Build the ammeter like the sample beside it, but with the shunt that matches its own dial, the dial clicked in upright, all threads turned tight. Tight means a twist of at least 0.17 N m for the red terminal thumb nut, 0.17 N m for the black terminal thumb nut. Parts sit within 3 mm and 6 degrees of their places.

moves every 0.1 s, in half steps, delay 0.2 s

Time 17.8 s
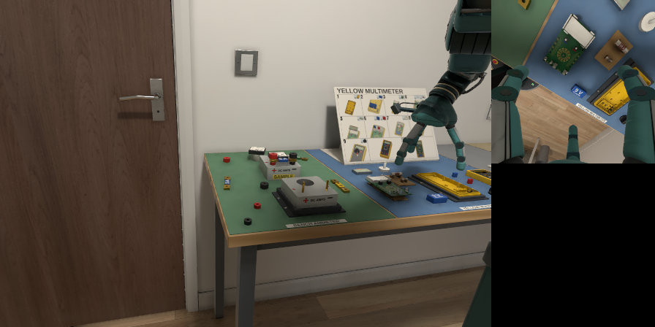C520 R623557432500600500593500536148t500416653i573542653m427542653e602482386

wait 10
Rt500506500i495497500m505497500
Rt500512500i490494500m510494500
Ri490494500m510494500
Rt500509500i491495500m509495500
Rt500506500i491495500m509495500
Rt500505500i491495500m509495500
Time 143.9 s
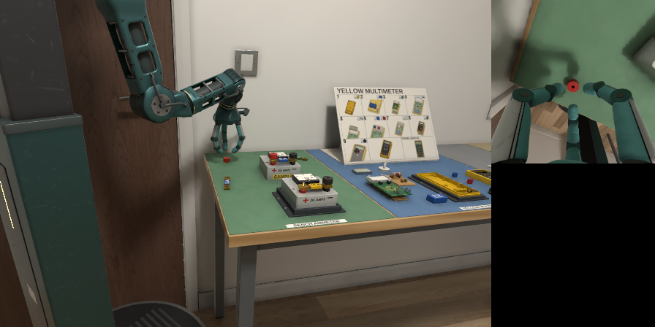C520 R487574492500600500526500403038t500473652i524514652m476514653e444526429

R500524500
R500516500
hold
R500502500
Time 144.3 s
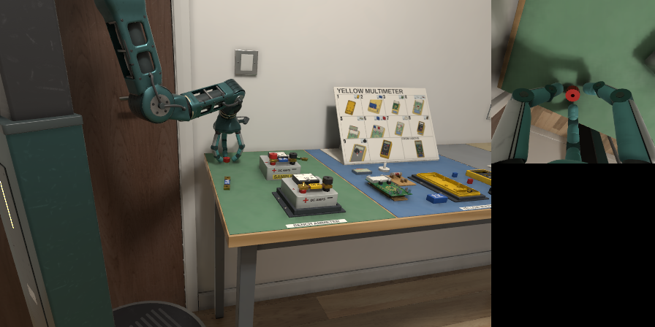C520 R487581492500600500526500403038t500473652i524514652m476514653e444526429

hold
hold
Rt500505500i496498500m505497500
hold
Rt500505500i496498500m505497500
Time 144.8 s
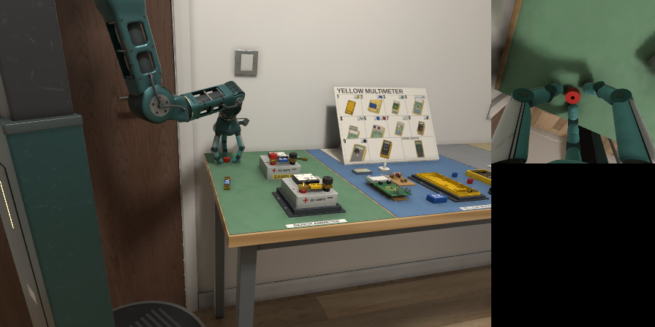C520 R487583492500600500526500403037t500473652i523513652m477513653e444526429

Rt500505500i496498500m505497500
Rt500505500i496498500m505497500
Rt500505500i496498500m505497500
Rt500505500i496498500m506497499
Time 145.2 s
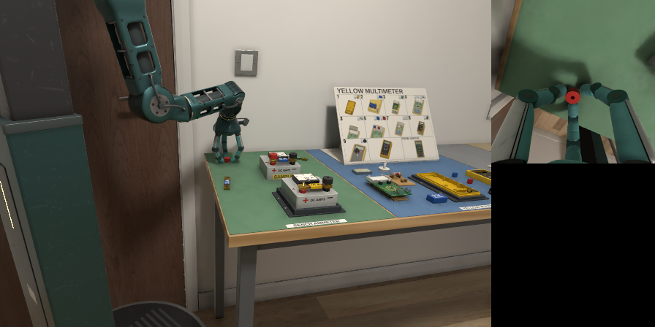C520 R487582492500600500526500403025t500479653i519511652m482510653e444526429

Rt500503499i497498499m504497498
Rt500507496i491495495m510494494
Rt500512493i484491491m516491490
Rt500513493i483490490m517490490
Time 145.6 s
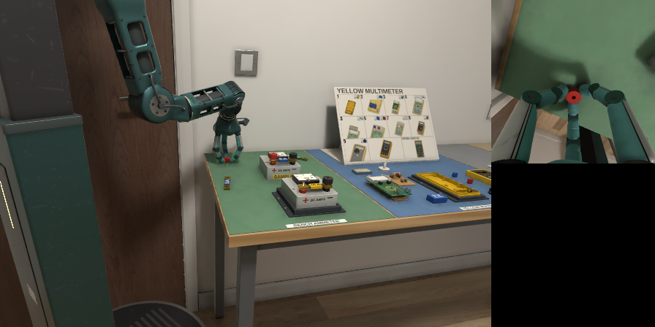C520 R487582492500600500526500403021t500482653i517510653m484509653e444526429

Ri484491491
Rm516491491
hold
hold
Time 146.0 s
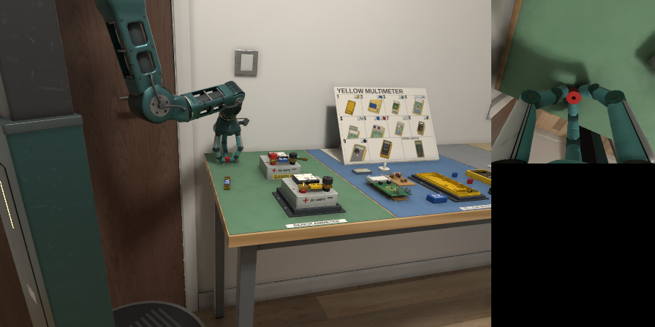C520 R487582492500600500526500403019t500483652i516509652m486508652e444526429

R500492500
R501482498
R503474495504498497500
R508472486508496493500
R517474473517494484500
R525478457527492476500
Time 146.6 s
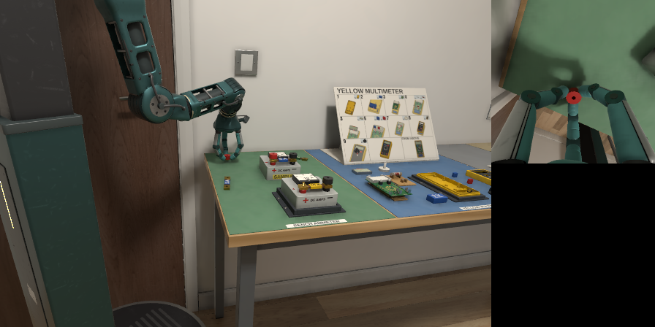C520 R487579491501600501526501404019t500483652i516509652m486508652e443527428

R533482443529492468500
R539486435527494462500
R545490429521496461500
R546494427513498464500
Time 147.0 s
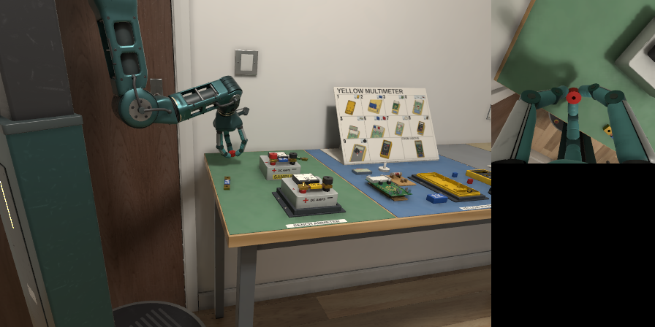C520 R494574482520596521533514407019t500483652i516509652m486508652e431528417

R547496430504500468500
R545500433497502476500
R534500448494502486500
R522500467495500493500
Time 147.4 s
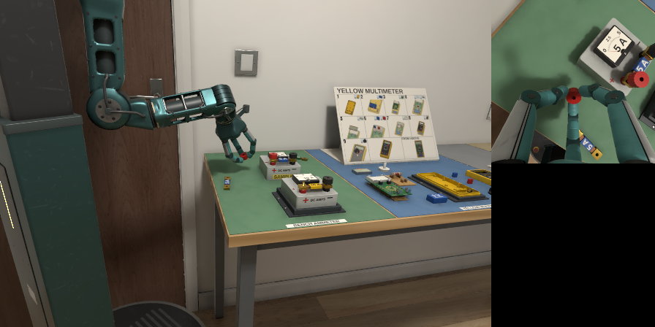C520 R504572467542586529538513408019t500483652i516509652m486508652e423527415

R513500484495500497500
hold
hold
hold
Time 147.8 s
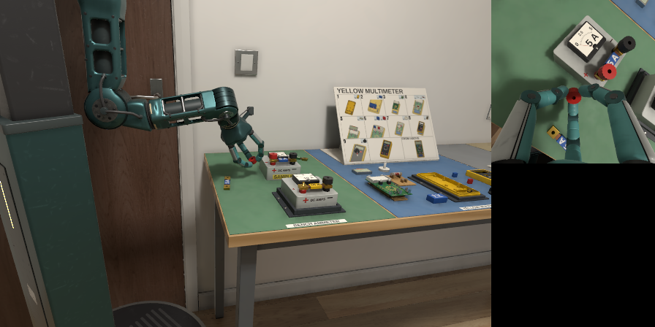C520 R509572460546585527538508408019t500483652i516509652m486508652e424528416

hold
R500490500e498490499
R500476500e498474499
R500460500e498460499
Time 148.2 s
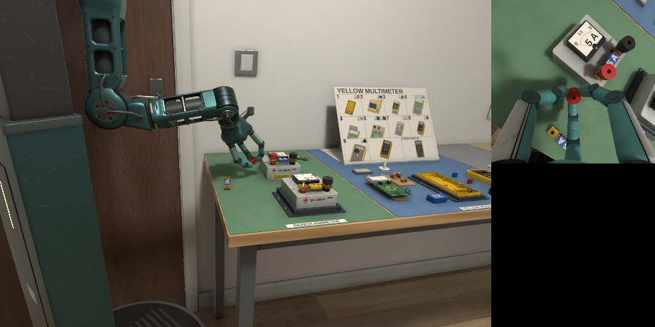C520 R509572460546585526538507408019t500483652i516509652m486508652e424528416

R498450499e498456499
R498446499e498456499
R500452500e500456500
R500456500e500456500
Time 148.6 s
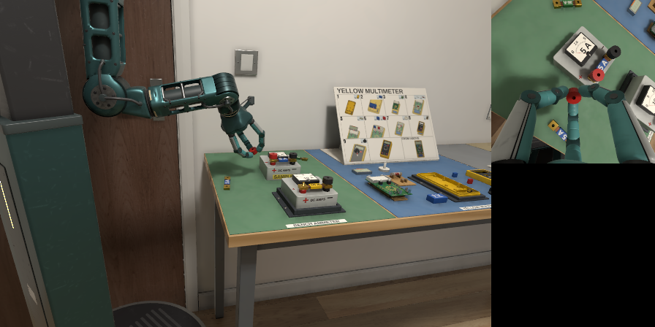C520 R508563460546585526538507408019t500483652i516509652m486508652e424520416

R502458501e500456500
R500468500i485490491e498456499
R500484500i485490491e498472499
Ri485490491
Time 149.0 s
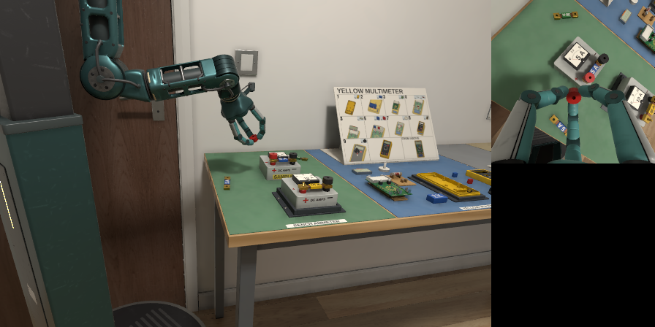C520 R509553460546585526538507408019t500483652i516509652m486508652e424509416

Ri485490491
Ri485490491
Ri485490491
Rt500511495i486491492m514492492
R509500487499502497500t500508497i490492495m511494495
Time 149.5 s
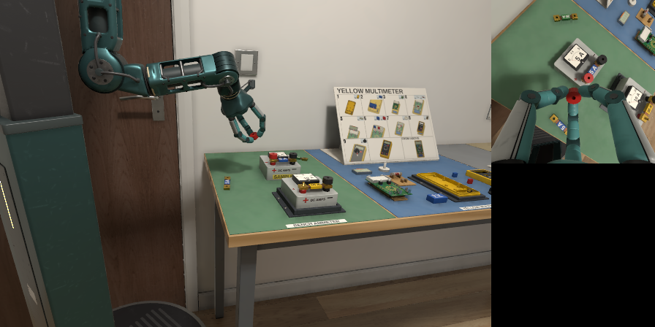C520 R508552460546585526538507408018t500483652i516509652m486508652e424508416

R522502467497504496500i490492495
R538510445492506494500i490492494
R552520432488506493500t500509496i490492494
R560524421486506492500i490492494
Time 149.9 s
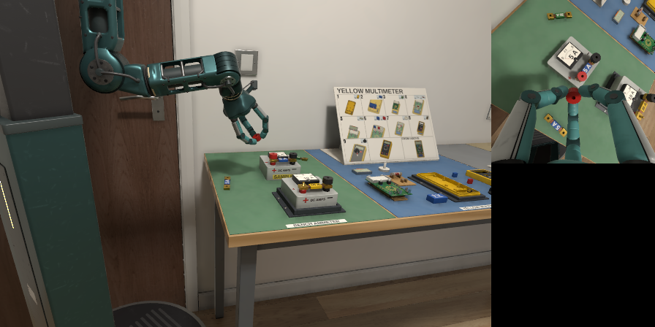C520 R513553454549584523536504407019t500482652i516509652m485509653e425508417

R566524415484506492500t500510495i488491493m513493493
R565522408482506495500i489492494m512493494
R562518404482506500500t500511495i488491493m514492493
R556512407482504517500t500512495i486490492m515491492
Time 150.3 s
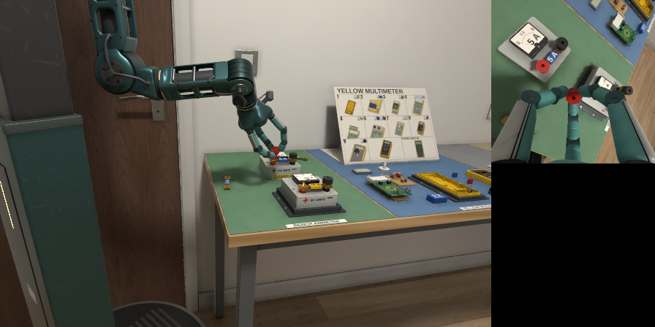C520 R527558436554583512532492406019t500482652i516509652m485509653e435508417

R550506415484502539500t500512494i485489491m516491491
R543500428488500552500i485489491
R535500439493500555500i485489491
R523498453496502550500i485489491
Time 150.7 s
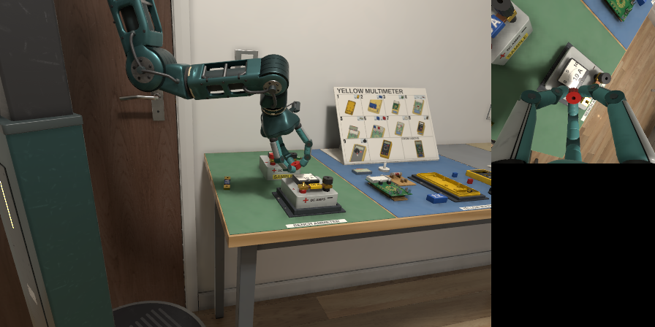C520 R537561417534594501533490406019t500483652i516509652m485509653e459504412

R512498465499502540500i485489491
R502498479501502528500t500511495i487490492m514492492
R499500486500502516500t500508496i490492494m511494494
R498502492500502509500i490492494
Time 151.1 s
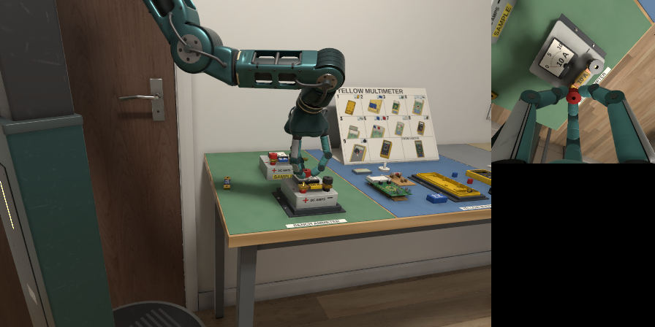C520 R540561409506600500534498406019t500483652i516509652m485509653e476495408

Ri490492494
Ri490492494
Ri490492494
R499500502i490492495
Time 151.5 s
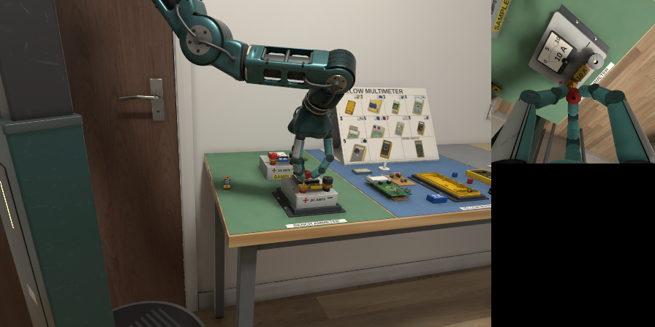C520 R539561408500600500533500406019t500482652i516509652m485509652e482491406

R498502504i490492495
R498508504i490492495
R498512504i490492494
R498510504i490492494
R499508502i490492494
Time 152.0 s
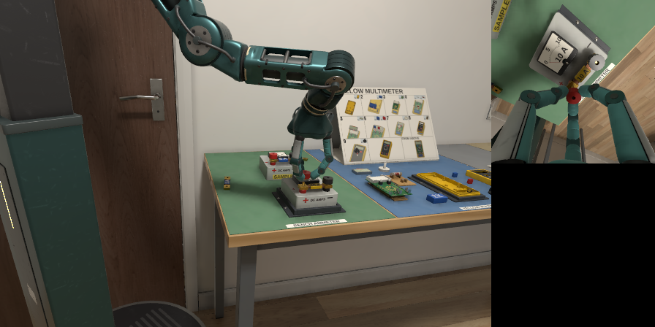C520 R539562408500600500533500406019t500482652i516510652m485509652e481491406

R500508500i490492495
R500508500i490492495
R500508500i490492495
R500508500i490492494
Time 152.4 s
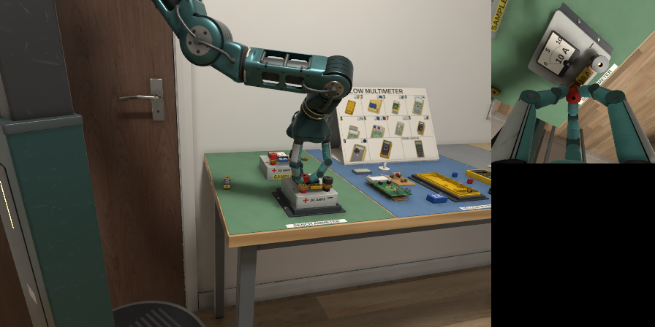C520 R539564409500600500533500406019t500482652i516509652m485509652e482491406

R500506500i490491494
Rt500509496i489491494m512493494
Rt500511496i487490493m514492493
Rt500512495i486489492m515491492
R500502500500502500500i486489492
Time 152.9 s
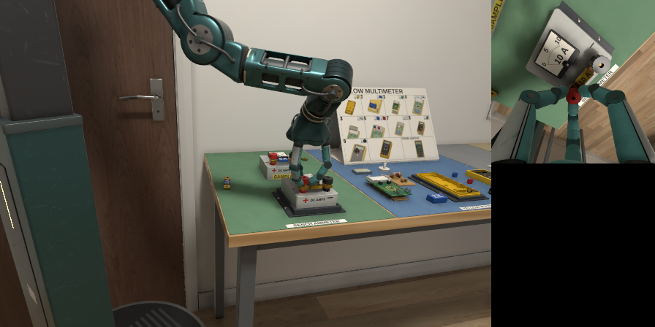C520 R539565409500600500533500406019t500482652i516509652m485509652e482491406

R500502500500532500500i487489492
R500502500500578500500t500511495i487490493m514491492
R500502500500606500500i488490493
R500502500501614498500i488490493
R500504500501614498500t500510495i488490493m513492493
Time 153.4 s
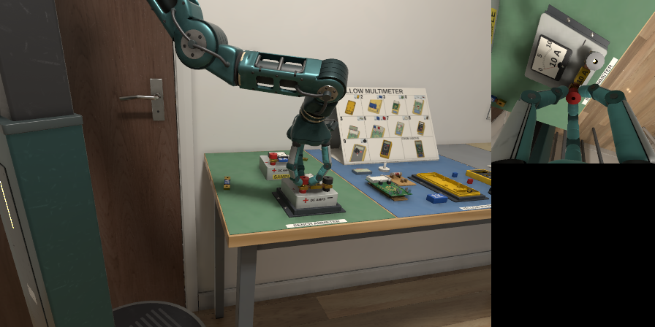C520 R539565409500600500508500400018t500483652i516509651m485509652e477494406

R500504500500614500500t500509496i490491494m512493494
R500502500500612500500t500504499i495496498m506497498
R500504500498610499500t500500501i501500500m500500501
R500502500499582497500t500499500m499500500
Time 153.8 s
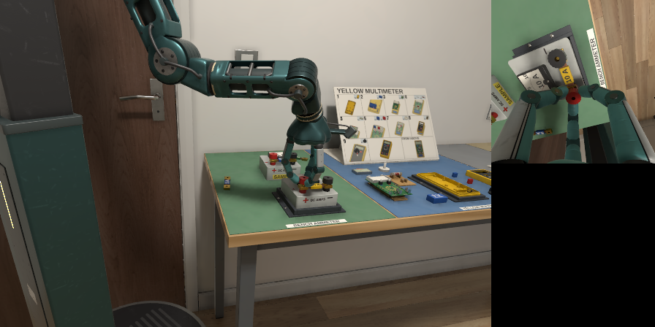C520 R539565409500600500432500426019t500482652i516509651m485509652e463502410

R500502500499540497500t500499500i502501500m499501500
R501502498500484500500t500498499i502501500m498501499
R501502498500432500500t500497499i503502500m497502499
R501500498500402500500t500497499i502501500
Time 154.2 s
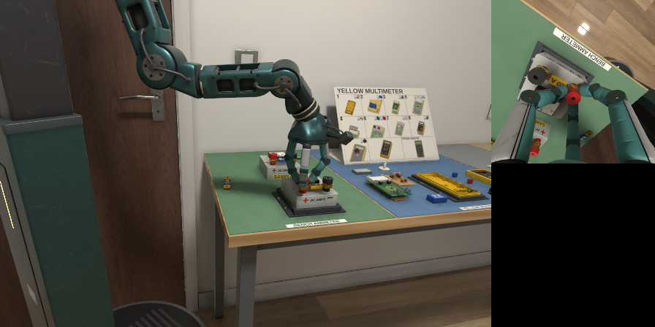C520 R539565409500600500403500474022t500481653i517510652m484509653e457504414

R503500499500390500500i500500499
R503500499500386500500t500499500i500500501m498501500
R503500499501386498500t500499501
R502498501501386498500i501501501
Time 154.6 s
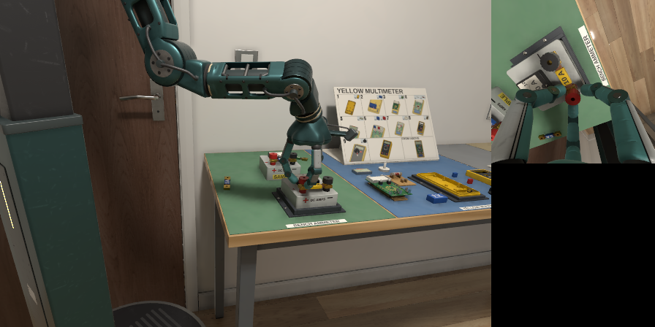C520 R539566409500600499436499423028t500477652i520511652m481511652e464502410

R500498500500388500500
R500500500499388502500t500505500i495497500m504498500
R502500501499386502500i495497500
R501498503502410501500t500505500
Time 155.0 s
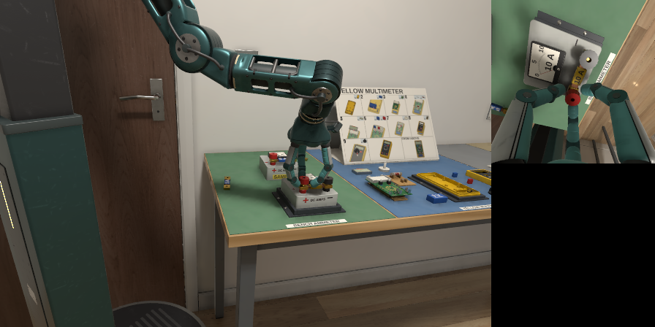C520 R539566408501600500514500401030t500476653i520512653m480512652e478494406

R499498502502456501500t500500499i495497500m504498500
R500500500500514500500i498499500m500500501
R499500497498568499500t500505498i495497497m505497497
R498500499500602500500t500510497i491495495m510494495
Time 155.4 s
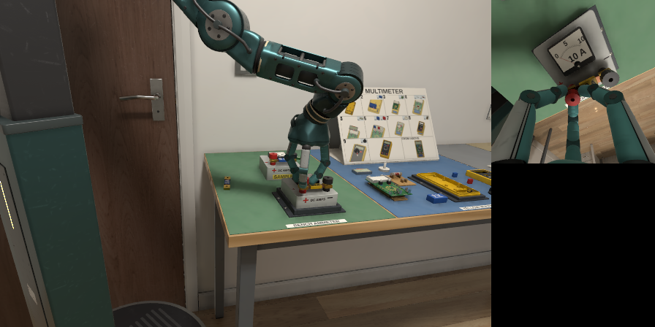C520 R539566409500600501568500426022t500480653i515509653m483510653e489485406

R497500501500612500500t500513495i487492492m513492492
R499500502500614500500i486492492
R499500502501616498500
R499498502501616498500
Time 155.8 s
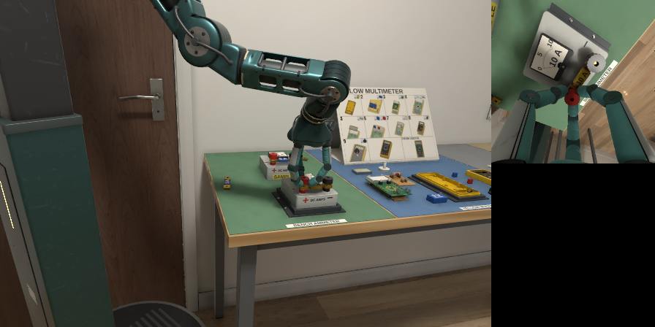C520 R539566408500600499503499400019t500481652i514508652m484509652e475496407

R499498502501614498500
R499498502501612498500t500506498i493496497m506496497
R501498503499610497500t500501500i499500500m500500501
R503498504499590497500t500499500i501500500m499501500
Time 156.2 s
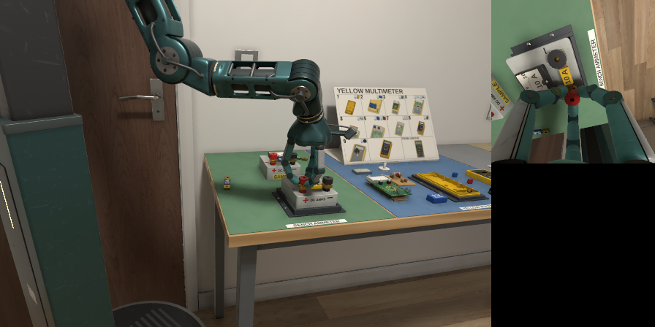C520 R539566408499600500428499431019t500481652i514508652m484509652e461503411

R503498504499548497500t500498500i501501500m499501500
R502500501498494499500i501501499m498501499
R500502500497440501500t500497500i501501499m498501500
R499500497500406500500
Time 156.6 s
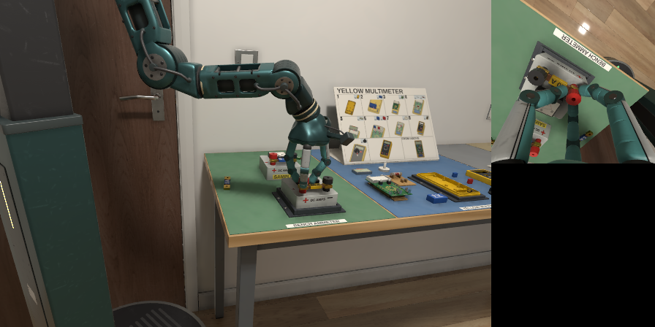C520 R539566409500600500403500475023t500480652i517510653m483510652e457504414

R501500498500390500500
R503500499500386500500i502501500
R503500499500386500500t500499500m499501500
R503498499500386500500i502501500
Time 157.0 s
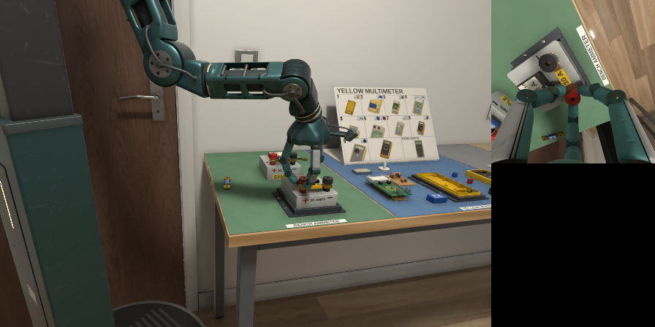C520 R539566409500600499433499425027t500478652i518510652m481511652e463502410

R500498500500386500500
R500500500502388501500t500504500i496498500m504498500
R500500500502388501500t500505500
R502498501500404500500
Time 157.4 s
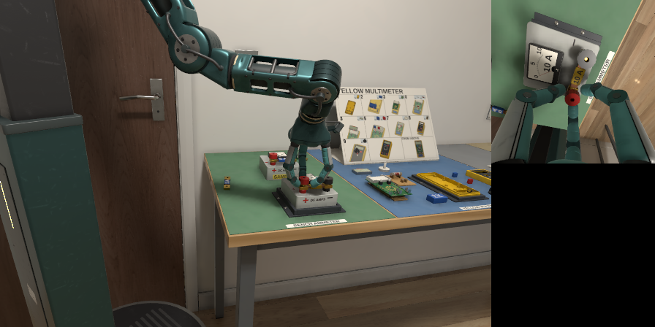C520 R539566408501600499511499401029t500477652i520511652m480511652e478494406

R499498502499446502500t500499500i496498500m504498500
R499500502499500502500i496498500m502499500
R500500500500558500500t500499500i496497500m500500499
R498500499500598500500t500505498i496498497m505497497
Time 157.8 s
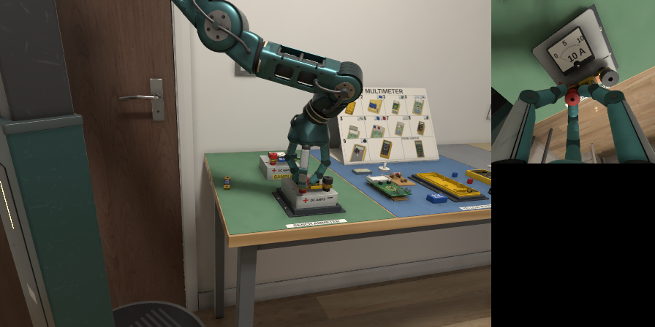C520 R539566409500600500568500427022t500480653i516509653m483510653e490484407

R498500499500612500500t500510497i491495495m510494495
R497500501501614498500t500513495i487492492m515491493
R499500502501614498500
R499500502501614498500
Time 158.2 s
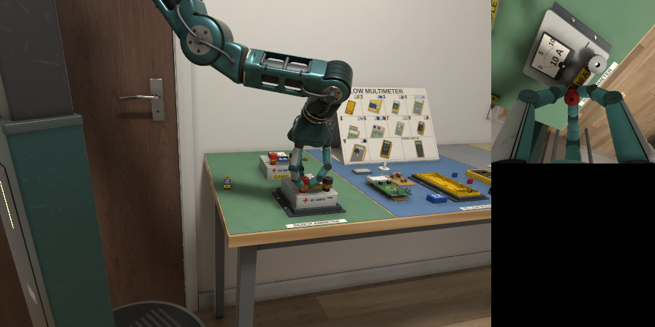C520 R539566408500600499517500401020t500480652i514508652m484509652e480492406

R499498502501614498500
R499498502501614498500t500506497i492495496m508495496
R501500503498612499500t500501499i499499499m501499499
R503498504499596497500t500499500i501500500m499500500
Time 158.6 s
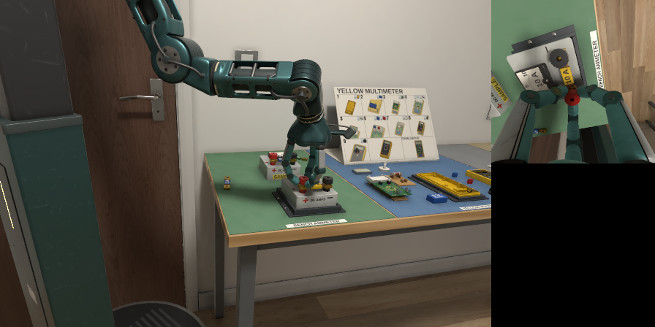C520 R539566408500600500438500421018t500481652i514508652m485509652e464501410

R503498504499554497500t500499500i501501500m499501500
R502500501499518497500t500498500i501501500m498501500
Rt500497500i501501499m498501500
R500500500i502501499m497502500
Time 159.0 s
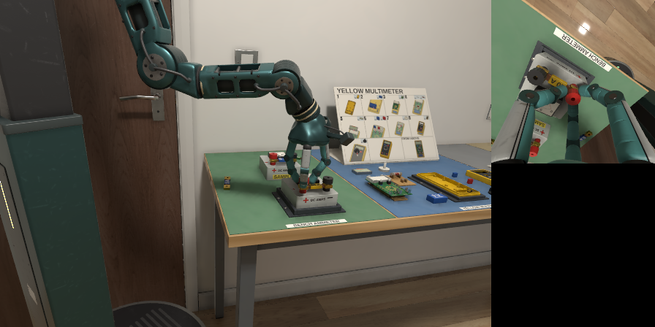C520 R539566409500600500403500474022t500480652i517510653m483510652e457504414

R500500500499486502500
R498500499499448502500
R498500499499410502500t500499500i502501500
R501500498500392500500
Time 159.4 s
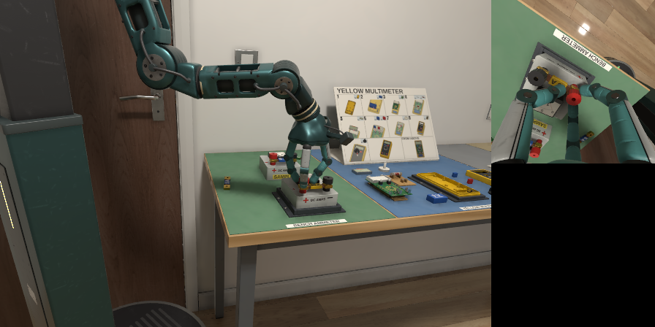C520 R539566409500600500404500472028t500477652i518511652m480511652e457504414

R503500499501388498500
R503500499501386498500
R503500499500386500500
R501498498500386500500
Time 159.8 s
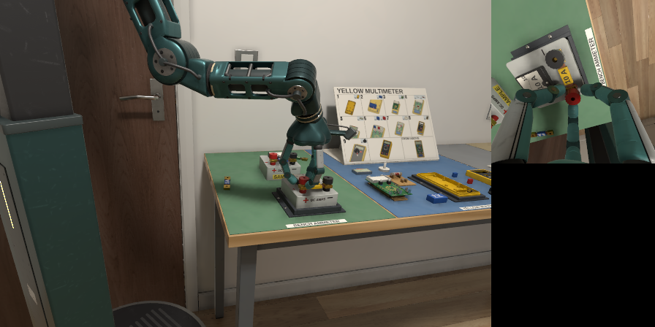C520 R539566409500600499446500416030t500477652i520512652m480512653e465501409

R500498500500388500500t500503500i498499500m503498500
R500500500499388502500t500505500i497498500m505497500
R501500503499398502500
R501498503502436501500t500505500i497498500m505497500
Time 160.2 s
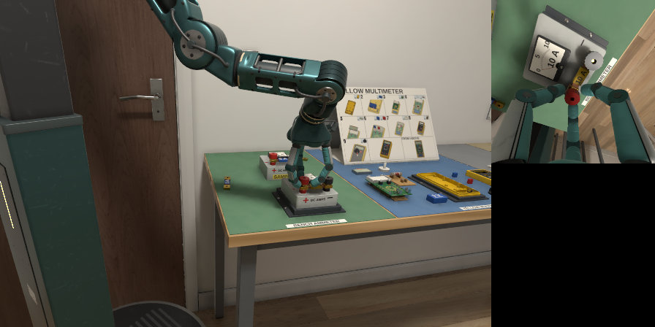C520 R539566408501600500527500404030t500477652i520512652m480512653e481492406

R500498500502488501500t500499500i497498501m505497500
R501500498500548500500i497498501m501500500
R501500498498592499500i499499500
R497500501500610500500t500508497i496498497m507496496
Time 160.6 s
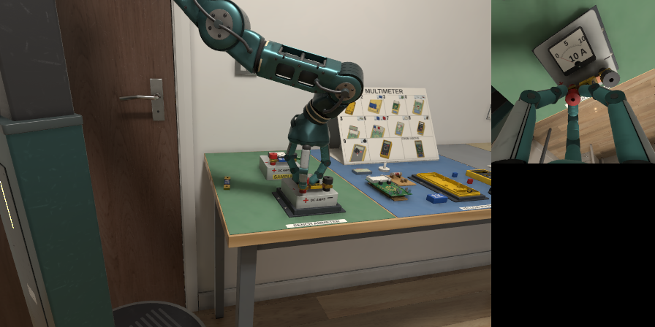C520 R539566409500600501567501426022t500481653i517510652m483510654e490484406

R497500501500614500500t500512496i491495494m513493493
R499500502500614500500t500514494i487492492m516491491
R499500502501614498500t500512495
R499498502501612498500
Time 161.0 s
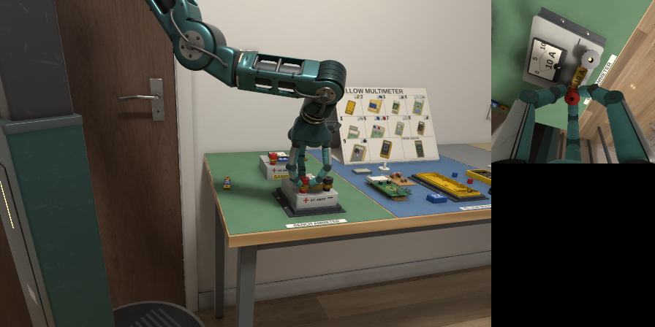C520 R539566408500600500500500400020t500480652i515509652m485509653e476495407

R499498502500612500500t500508497i491495496m511494495
R500498500500610500500t500502499i497498499m503498499
R502498501499602497500t500499500i501500500m499500500
R502498501499564497500t500499500i501501500m499501500
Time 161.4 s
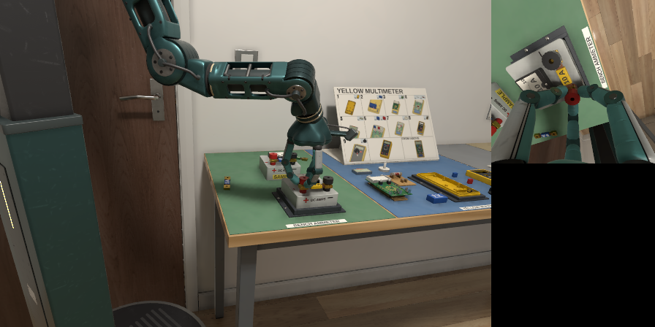C520 R539566408499600500420499441019t500481652i515509652m485509653e460503412

R501498503501516498500t500498500i502501500m499501500
R500500500500460500500t500498499i502501499m498501499
R500502500499416502500t500497499i502501499m498501499
R500502500499394502500t500498500m497502500
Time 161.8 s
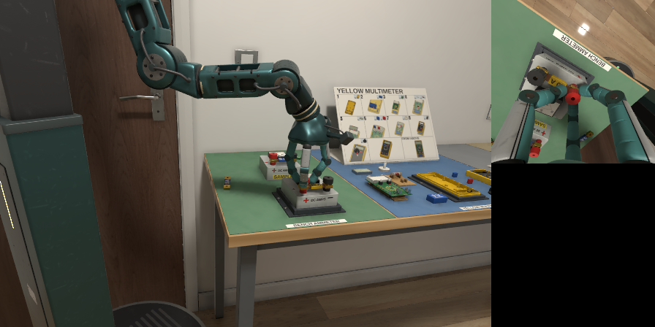C520 R539565409501600500404500473023t500479653i517510652m483510653e457504414

R500500500500388500500i502501500
R501500498501388498500i502501501m498501500
R501500498502388501500
R502500501502386501500
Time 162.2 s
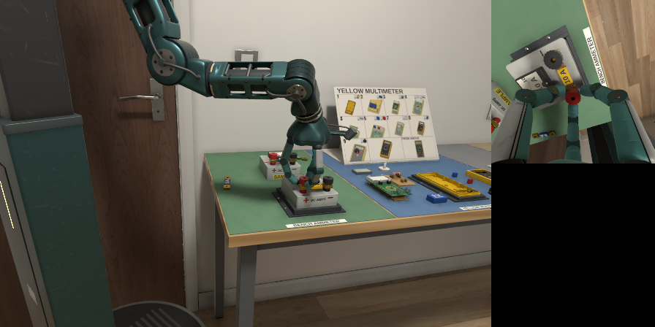C520 R539566409500600499443499417028t500477652i519511651m481511653e465501410

R502498501500386500500t500502500i499499500m502499500
R500500500500388500500t500505500i496498500m504498500
R500500500499392502500
R499498502499428502500t500505500i496498500m504497500
